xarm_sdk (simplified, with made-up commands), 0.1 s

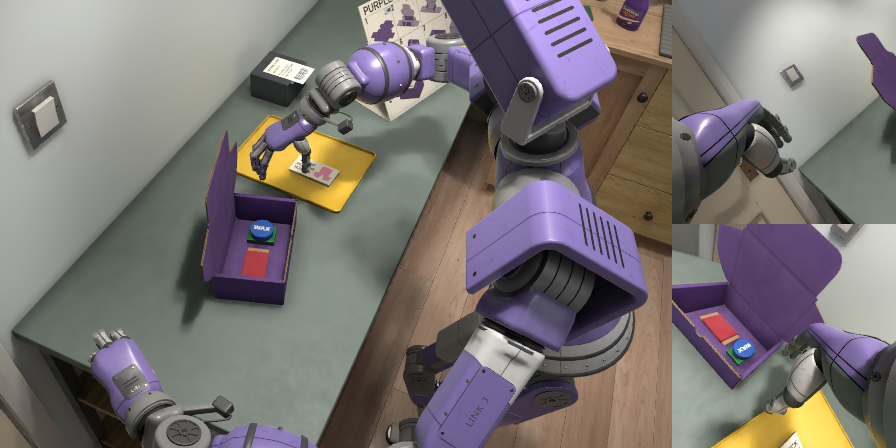R 456 -213 121, 0 0 -100, 93 38 0, 78, tips 15 2 125, 21 93 127, 4 97 126, -13 94 122. L 603 291 173, 51 -43 -74, -57 47 -67, 25, tips 15 -27 124, 24 -67 125, 6 -67 125, -10 -40 66. Base. Camera 281 683 994, 4 -66 -75, -99 -15 8
right.set_servo_cartesian([456.3, -213.4, 120.9, 180.0, 0.3, 112.1])
right.set_gripper_position(688)
right.move_thumb(14.9, 2.3, 124.9)
right.move_index(20.9, 93.2, 127.0)
right.move_middle(4.2, 96.7, 125.5)
right.move_ring(-12.7, 94.2, 121.6)
left.set_servo_cartesian([602.5, 291.0, 173.3, -138.1, -0.1, -129.7])
left.set_gripper_position(220)
left.move_thumb(15.0, -26.9, 124.1)
left.move_index(24.1, -66.8, 125.5)
left.move_middle(6.3, -66.7, 125.2)
left.move_ring(-10.3, -40.3, 65.8)
base.move(0.0, 0.0, 0.0)

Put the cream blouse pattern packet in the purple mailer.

right.set_servo_cartesian([453.5, -240.0, 114.5, 180.1, 0.0, 120.6])
right.set_gripper_position(593)
right.move_thumb(14.9, 7.8, 124.3)
right.move_index(21.0, 90.7, 125.2)
right.move_middle(4.2, 88.8, 125.5)
right.move_ring(-12.7, 89.3, 121.6)
left.set_servo_cartesian([602.5, 290.9, 173.2, -138.2, -0.1, -129.7])
left.move_thumb(15.5, -26.5, 124.0)
left.move_index(24.1, -66.3, 125.4)
left.move_ring(-10.4, -40.8, 65.1)
base.move(0.0, 0.1, 0.0)
